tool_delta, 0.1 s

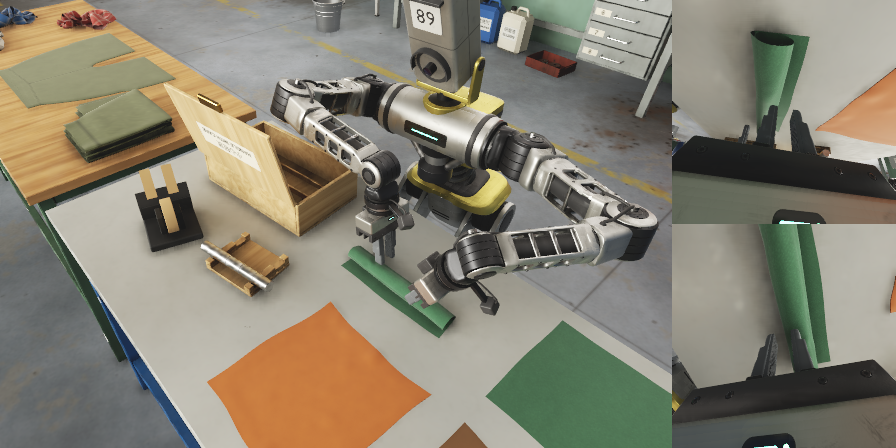R 105 740 751, 10 99 -11, -75 0 -66, 20. L 155 717 621, -33 87 37, -75 0 -66, 19. Base. Camera 780, 0 66 76, 100 0 0

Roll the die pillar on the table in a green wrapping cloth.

R500508502500500500501 L500500500 B500500500
